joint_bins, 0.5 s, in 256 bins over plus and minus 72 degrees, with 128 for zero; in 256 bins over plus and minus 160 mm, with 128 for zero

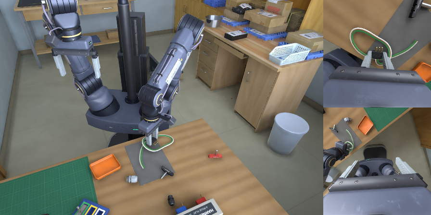R joints -49 21 -9 57 -13 115 35, 372 -64 338, 0 0 -100, 0 -100 0, 110. L joints -16 12 -1 116 -22 59 88, 367 173 34, 0 0 -100, 87 -49 0, 31. Torso joints 329. Base. Camera 973 265 697, -78 -7 -63, -10 100 1

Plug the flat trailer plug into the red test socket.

128 128 128 128 128 128 128 255 134 123 126 95 132 162 93 2 128 128 128 128
